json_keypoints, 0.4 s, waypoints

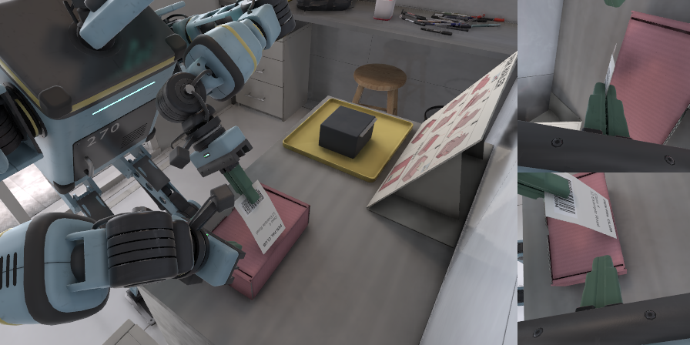R 606 -138 911, -2 64 -76, 100 2 -1, 0. L 568 -40 927, 65 1 -76, -76 -6 -65, 0. Base. Camera 851 -364 1372, -47 58 -67, 80 60 -4
{"right": {"points": [608.8, -215.0, 1002.3, 596.0, -137.8, 910.8, 616.0, -137.4, 910.5]}, "left": {"points": [489.6, -40.3, 1018.0, 560.1, -40.1, 920.4, 575.4, -38.9, 933.6]}, "base": [0.0, 0.0, 0.000]}

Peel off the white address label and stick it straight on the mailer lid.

{"right": {"points": [608.8, -214.7, 1002.5, 596.0, -137.6, 910.9, 616.0, -137.1, 910.7]}, "left": {"points": [488.7, -42.8, 1012.3, 560.1, -42.8, 915.4, 575.2, -42.1, 928.5]}}
